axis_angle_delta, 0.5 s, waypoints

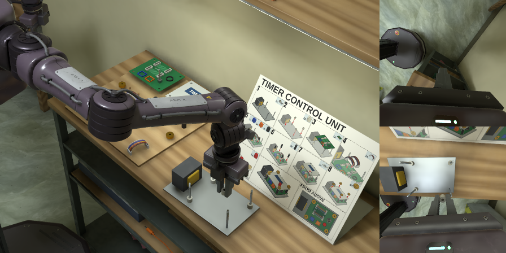R 273 -660 130, 1 1 -100, -3 -100 -1, 15. L 454 250 138, 0 -1 -100, 96 29 0, 0. Base. Camera -636 -1239 1307, 59 45 -66, 61 -80 0

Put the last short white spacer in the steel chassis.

right position: -1.7 -2.6 -1.0; rotation: -0.85 0.49 -0.19 0.3; gripper: 0.0
left position: 0.0 0.0 -0.1; gripper: 0.0
base: 0.0 0.0 0.0
